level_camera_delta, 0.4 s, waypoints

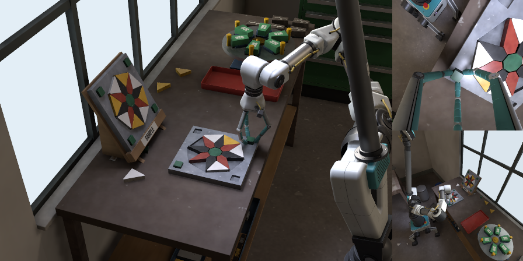R 185 1139 1421, 0 100 1, -95 0 30, 29, tips 0 -21 199, 18 11 199, -18 11 200. Base. Camera 1974, -1 61 79, 100 1 0

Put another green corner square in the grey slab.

R500500500500500500506t500496500i503502500m497502500 B500500500
